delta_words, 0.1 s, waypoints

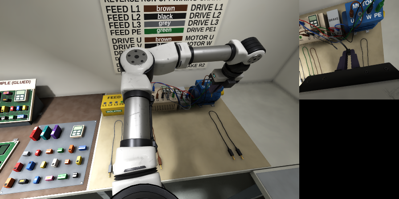R 297 391 481, -9 95 30, 99 4 16, 11. Base. Head -6 43. Camera 608, 0 69 73, 100 0 0

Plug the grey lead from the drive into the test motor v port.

R right 20 up 20 away 40 tipaway 10 ccw 1 tipleft 1 close 11 B499500500 E498500
